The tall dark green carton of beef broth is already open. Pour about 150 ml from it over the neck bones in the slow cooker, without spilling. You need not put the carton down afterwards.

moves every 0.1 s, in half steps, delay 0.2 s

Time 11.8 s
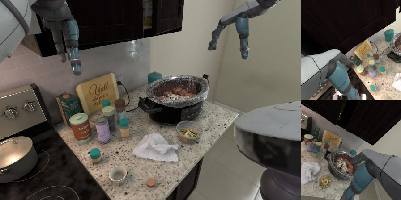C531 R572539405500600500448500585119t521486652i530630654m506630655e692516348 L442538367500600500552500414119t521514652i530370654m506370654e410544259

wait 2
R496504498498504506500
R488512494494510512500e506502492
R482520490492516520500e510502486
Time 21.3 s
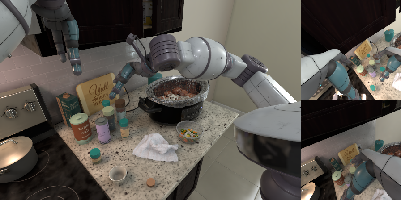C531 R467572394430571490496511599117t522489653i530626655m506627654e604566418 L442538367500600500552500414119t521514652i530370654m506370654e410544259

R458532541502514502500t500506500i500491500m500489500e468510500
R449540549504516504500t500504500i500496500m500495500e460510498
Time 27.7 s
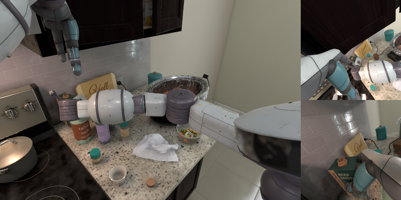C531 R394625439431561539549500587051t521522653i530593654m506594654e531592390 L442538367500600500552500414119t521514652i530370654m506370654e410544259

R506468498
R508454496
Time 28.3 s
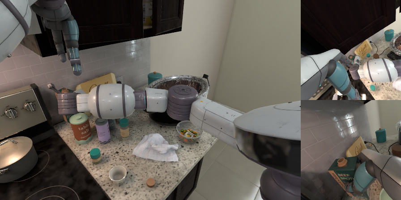C531 R395614438431561539549500587051t521522653i530593654m506594654e532586392 L442538367500600500552500414119t521514652i530370654m506370654e410544259

Rt504526495
R502496498
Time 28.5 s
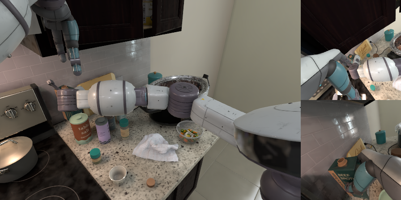C531 R396612437431561539549500587051t521522653i530593654m506594654e533584392 L442538367500600500552500414119t521514652i530370654m506370654e410544258

hold
hold
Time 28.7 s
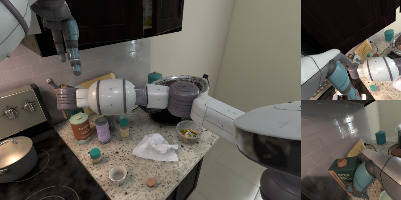C531 R396612437431562539549500587051t521522653i530593654m506593654e533584392 L442539367500600500552500414119t521514652i530370654m506370654e410544258

hold
hold
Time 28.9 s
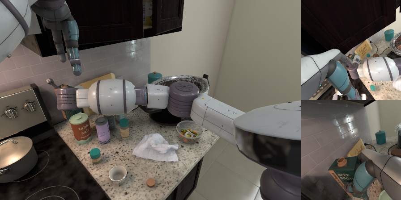C531 R396612437431562539549500587051t521522653i530593654m506593654e533584392 L442539367500600500552500414119t521514652i530370654m506370654e410544258

R506494500
R512488500502500502500
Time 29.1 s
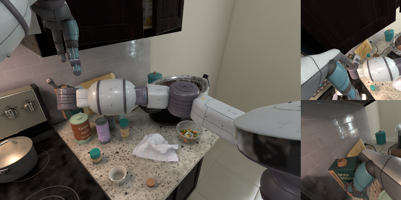C531 R396612437431562539549500587051t521522653i530593654m506593654e533584392 L442539367500600500552500414119t521514652i530370654m506370654e410544258

R524480502504500506500
R536472502504498510500
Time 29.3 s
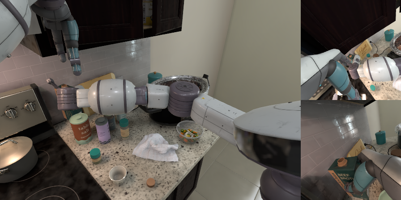C531 R397611437431561539549500587051t521522653i530593654m506593654e534584393 L442539367500600500552500414119t521514652i530370654m506370654e410544259

R548464503506498514500
R558456503508498518500e565490545
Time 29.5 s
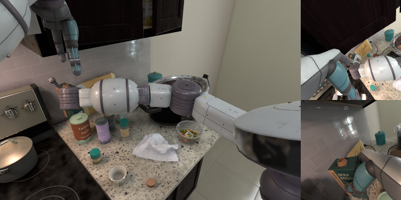C531 R400608438429558540549500587051t521522653i530593654m506593654e538584396 L442539367500600500552500414119t521514652i530370654m506370654e410544258

R566450501508500518500e575484545
R574446499508500518500e577506545
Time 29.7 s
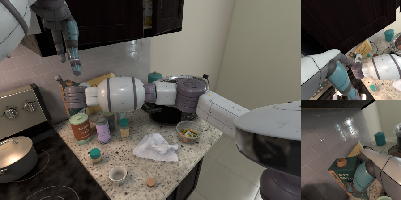C531 R406604438425552541549501587051t521522653i530593654m506593654e545583401 L442539367500600500552500414119t521514652i530370654m506370654e410544258

R580444491506500516500e579520543
R586446483504500512500
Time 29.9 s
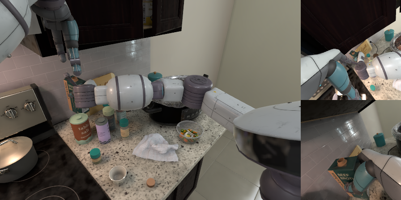C531 R413598438422546543549501587051t521522653i530593654m506593654e552583406 L442539367500600500552500414119t521514652i530370654m506370654e410544259

R588442477504502510500e568514531
R592440473504502508500e566518527
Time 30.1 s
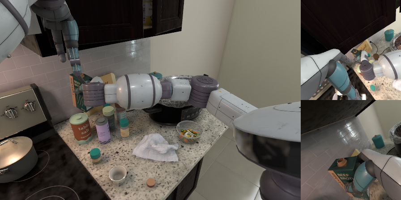C531 R421592437420542543549502587051t521522653i530593654m506593654e560584410 L442539367500600500552500414119t521514652i530370654m506370654e410544259

R594444471502502508500e568508525
R596444475500504508500e570492523
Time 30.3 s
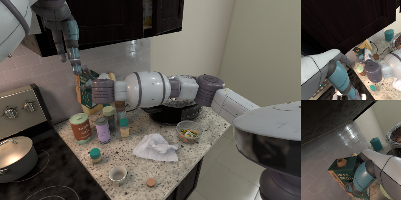C531 R431586434420539545549502587051t521522653i530593654m506593654e567586413 L442538367500600500551500414119t521514652i530370654m506370654e410544259

R598452483492502506500e572492521
R598458491484502504500e574492519
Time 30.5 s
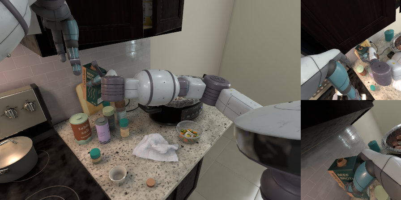C531 R441580432419537546550503586051t521522653i530593654m506593654e575586415 L442539367500600500552500414119t521514652i530370654m506370654e410544258

R596466499476500502500e576498517
R590472505472500500500e570496513
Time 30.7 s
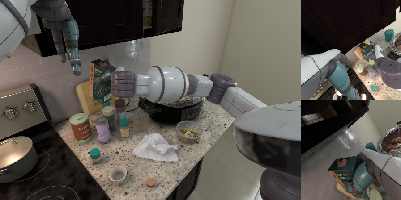C531 R451576431419538544551508586051t521522653i530593654m506593654e583585417 L442539367500600500552500414119t521514652i530370654m506370654e410544258

R586478509470500500500e570498511
R584478509470500500500
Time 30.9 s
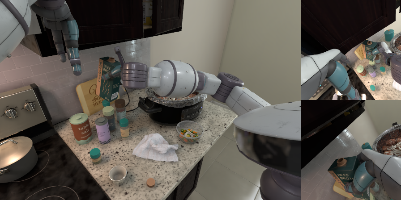C531 R460574431418541540550517585051t521522653i530593654m506593654e590585419 L442539367500600500552500414119t521514652i530370654m506370654e410544258

R584480509470500500500e572496507
R584480509470500500500e576488505
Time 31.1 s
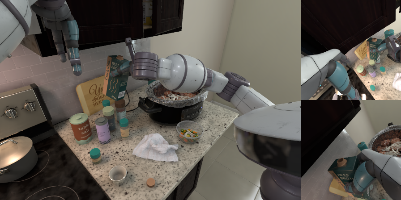C531 R469572431418545536550525583051t521522653i530593654m506593654e597585420 L442539367500600500552500414119t521514652i530370654m506370654e410544259

R586480511470500500500e578490503
R588482513470498502500e574500499
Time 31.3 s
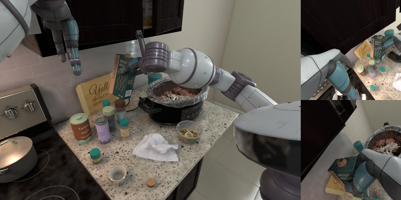C531 R478570432418548531550534580051t521522653i530593654m506593654e605584421 L442539367500600500552500414119t521514652i530370654m506370654e410544259

R592490525470498504500e582514497
R598500537472498506500e596528495
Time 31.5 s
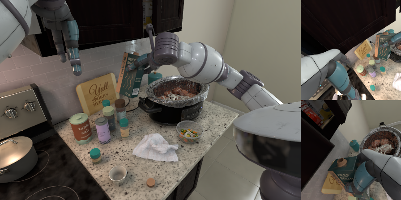C531 R487568433418550526550542576051t521522653i530593654m506593654e613584421 L442539367500600500552500414119t521514652i530370654m506370654e410544259

R603514547474498508500e604536489
R601516553478500512500t505527494i499483497m500490498e610536483
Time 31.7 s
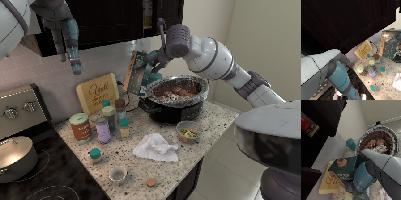C531 R496568436416551520548551571051t521522653i530593654m506593654e622587420 L442539367500600500552500414119t521514652i530370654m506370654e410544258

R599518555480500514500
R599524553478500512500
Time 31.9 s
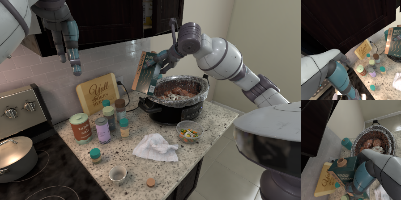C531 R507570442414549516546558567051t521522653i530593654m506593654e633590419 L442538367500600500552500414119t521514652i530370654m506370654e410544258

R593518553480498512500
R587520551480500514500e582538469
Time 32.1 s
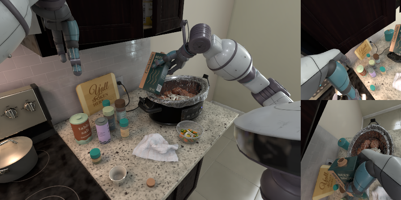C531 R517572447412546513543565563051t521522653i529593654m506594655e644595416 L442539367500600500552500414119t521514652i530370654m506370654e410544258

R572522539478500514500
R554522527476500516500
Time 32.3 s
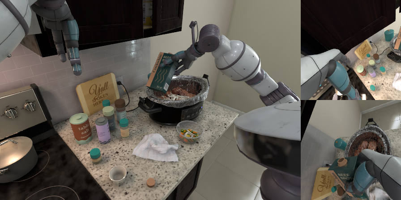C531 R526574452410542509539571558051t521522653i529593654m506594655e653598413 L442538367500600500552500414119t521514652i530370654m506370654e410544258

R530524514476500516500
R512524504476500516500
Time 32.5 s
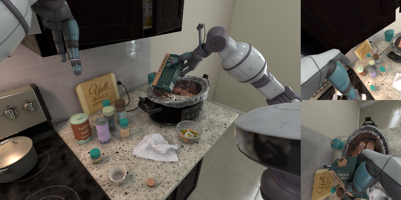C531 R532577455408538506535578552051t521522653i529593655m506594655e659601410 L442538367500600500551500414119t521514652i530370654m506370654e410544258

R500524496474500516500
R498524496476500516500
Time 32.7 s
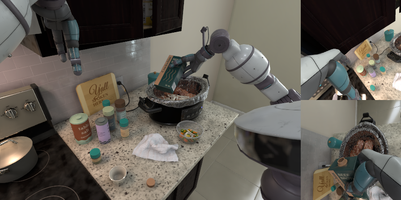C531 R533579456406533503531584546051t521522653i529593655m506594655e662604409 L442538367500600500552500414119t521514652i530370654m506370654e410544258

R496522494480500514500
R498516496484500512500
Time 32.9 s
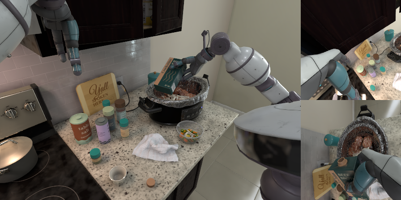C531 R533581455404528501526589538051t521522653i529593655m506594655e663606408 L442539367500600500551500414119t521514652i530370654m506370654e410544259

R498510496488500508500
R500506496492500506500
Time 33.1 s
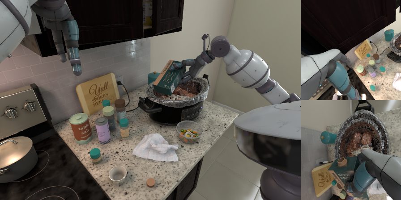C531 R533583455403524499522592533051t521522653i529593655m506594655e664608407 L442539367500600500552500414119t521514652i530370654m506370654e410544258

R500502498
hold
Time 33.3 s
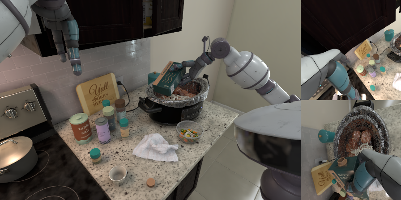C531 R532584455402522499520593531051t521522653i529593655m506594655e664609406 L442539367500600500552500414119t521514652i530370654m506370654e410544258

R500498500498498502500
hold
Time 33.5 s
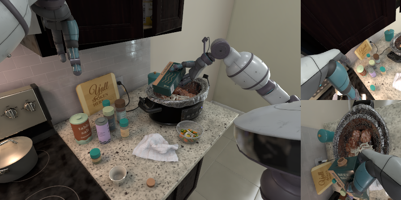C531 R532584455402521499520593530051t521522653i529593655m506594655e665609406 L442539367500600500552500414119t521514652i530370654m506370654e410544258

hold
R500500498496500502500
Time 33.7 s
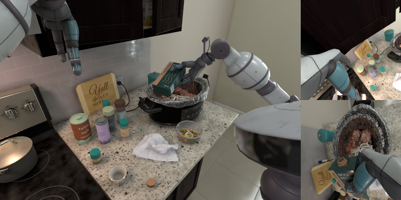C531 R532584455402521498519593530051t521522653i529593655m506594655e665610406 L442539367500600500552500414119t521514652i530370654m506370654e410544258

R500502498494500504500
R500506498492500506500
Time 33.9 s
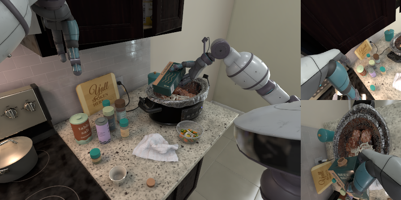C531 R532584454402521498519594529051t521522653i529593655m506594655e665610406 L442539367500600500552500414119t521514652i530370654m506370654e410544259

R500510498490502508500
R500510498490500506500
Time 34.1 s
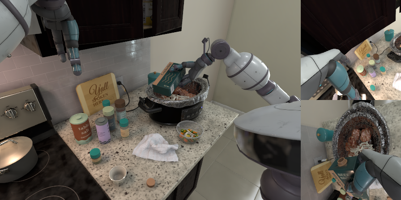C531 R532585454402519497518595527051t521522653i529593655m506594655e665610406 L442539367500600500552500414119t521514652i530370654m506370654e410544258

R500508498492500506500
R500504500494500504500
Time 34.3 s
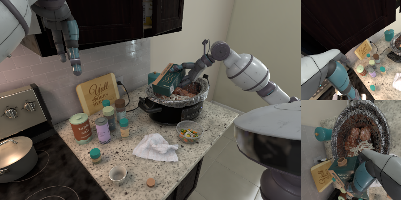C531 R532586454401517497516596524051t521522653i529593655m506594655e666611405 L442539367500600500552500414119t521514652i530370654m506370654e410544258

hold
R500500498498500502500
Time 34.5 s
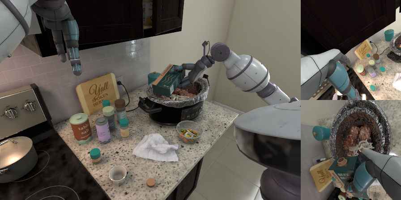C531 R532587454401515497514596522051t521522653i529593655m506594655e666612405 L442539367500600500552500414119t521514652i530370654m506370654e410544258

R500498498498500502500
hold
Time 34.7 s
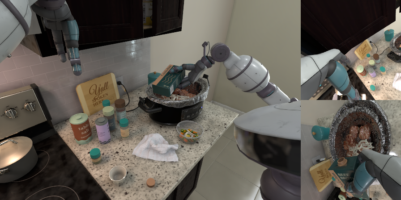C531 R532587454401515497514597522051t522523653i529593655m506594655e666612405 L442539367500600500552500414119t521514652i530370654m506370654e410544259

hold
hold
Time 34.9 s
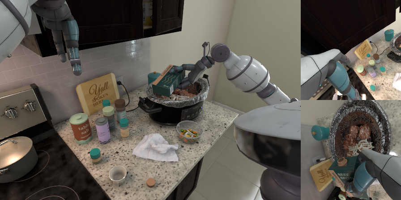C531 R532587454401515497514597521051t522523653i529593655m506594655e666612405 L442539367500600500552500414119t521514652i530370654m506370654e410544259

Rt503526494i500481496m501489497
R500500500
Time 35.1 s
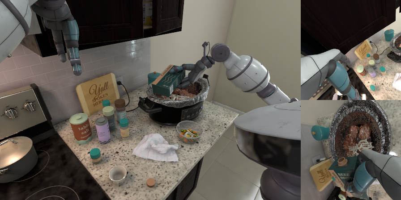C531 R532587454401515497514597521051t522523653i529594655m506594655e666612405 L442539367500600500552500414119t521514652i530370654m506370654e410544259

R500502500498500502500
R500502500496500504500
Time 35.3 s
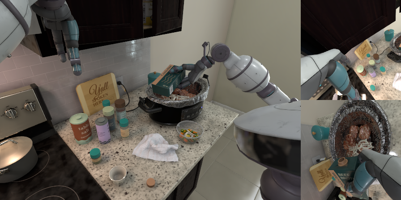C531 R532587454401515497514597521051t521522653i530593654m506594655e666612405 L442539367500600500552500414119t521514652i530370654m506370654e410544259

R502502498494500504500
R502504498494500504500
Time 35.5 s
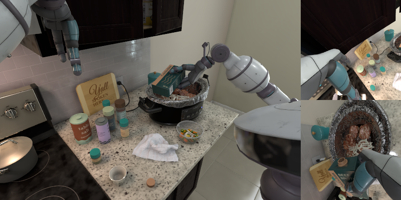C531 R532587454401514496513597521051t521523653i530593654m506594655e666613405 L442539367500600500552500414119t521514652i530370654m506370654e410544258

R500504498494500504500
R498504500494500504500t503528494i500480496m500488497
